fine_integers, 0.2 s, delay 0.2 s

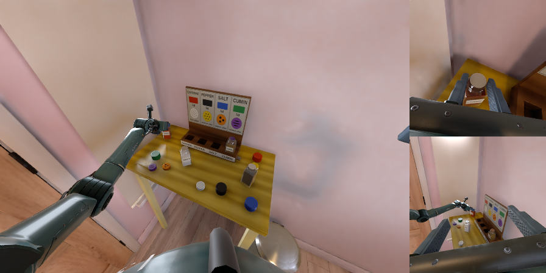R 300 -256 1368, 67 74 -7, 72 -63 28, 110. L 751 301 1011, 85 -7 -51, -9 -100 0, 36. Base. Camera 115 8 1444, 78 8 -62, 10 -100 0
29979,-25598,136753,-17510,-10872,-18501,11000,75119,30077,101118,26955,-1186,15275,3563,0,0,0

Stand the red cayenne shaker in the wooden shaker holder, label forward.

29977,-25602,136753,-17510,-10870,-18500,11000,74847,28420,104065,26679,-1966,15089,0,4,15,0
